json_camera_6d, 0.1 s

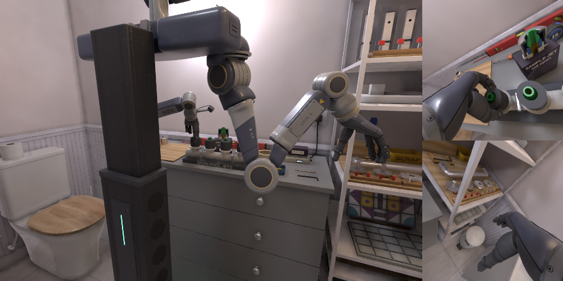R 426 50 633, 0 97 24, 100 0 2, 96, tips 15 -12 123, 21 106 124, 4 106 125, -13 107 122, -28 104 102. L -84 -7 1153, 1 97 23, 0 23 -97, 49, tips 15 -14 125, 24 -78 126, 7 -77 126, -10 -40 66, -21 -39 59. Base. Camera 388, -1 -97 -24
{"right": {"position": [0.426, 0.050, 0.633], "rotation": [-0.020, -0.239, 0.971, 1.000, -0.002, 0.020], "gripper": 0.096, "thumb": [0.015, -0.012, 0.123], "index": [0.021, 0.106, 0.124], "middle": [0.004, 0.106, 0.125], "ring": [-0.013, 0.107, 0.122], "little": [-0.028, 0.104, 0.102]}, "left": {"position": [-0.084, -0.007, 1.153], "rotation": [1.000, -0.008, -0.004, -0.002, 0.234, -0.972], "gripper": 0.049, "thumb": [0.015, -0.014, 0.125], "index": [0.024, -0.078, 0.126], "middle": [0.007, -0.077, 0.126], "ring": [-0.010, -0.040, 0.066], "little": [-0.021, -0.039, 0.059]}, "base": [0.000, 0.000, 0.000]}

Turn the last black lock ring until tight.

{"right": {"position": [0.426, 0.050, 0.633], "rotation": [-0.020, -0.238, 0.971, 1.000, -0.002, 0.020], "gripper": 0.096, "thumb": [0.015, -0.012, 0.123], "index": [0.021, 0.106, 0.124], "middle": [0.004, 0.106, 0.125], "ring": [-0.013, 0.107, 0.122], "little": [-0.028, 0.104, 0.102]}, "left": {"position": [-0.085, -0.008, 1.153], "rotation": [0.999, 0.003, -0.047, -0.046, 0.234, -0.971], "gripper": 0.046, "thumb": [0.015, -0.012, 0.125], "index": [0.024, -0.072, 0.126], "middle": [0.007, -0.074, 0.126], "ring": [-0.010, -0.040, 0.066], "little": [-0.021, -0.039, 0.059]}, "base": [0.000, 0.000, 0.000]}
